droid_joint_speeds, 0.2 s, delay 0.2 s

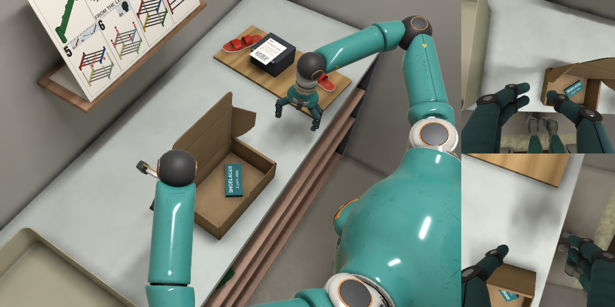R joints 105 87 -75 122 -83 84 44, 440 -269 120, 5 -3 -100, -96 -27 -5, 95, tips 0 -57 146, 12 55 147, -12 56 147. L joints 115 81 -60 107 -79 91 -29, 520 218 282, 31 -14 -94, 6 -98 16, 26, tips 0 22 145, 12 -21 147, -12 -21 147. Torso joints 409. Base. Camera 121 565 1195, 32 -47 -82, -83 -56 0

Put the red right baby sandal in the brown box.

[-0.28, 0.32, 0.01, -0.59, 0.22, -0.19, -0.51, 0.25, 0.000, 0.000, 0.000, 0.000, 0.000, 0.000, 0.000, 0.000, 0.000, 0.00, 0.00, 0.00, 0.00, 0.00, 0.00, 0.00, 0.79, 0.000, 0.000, 0.000, 0.000, 0.000, 0.000, 0.000, 0.000, 0.000, 0.000, 0.000, 0.000, 0.00]
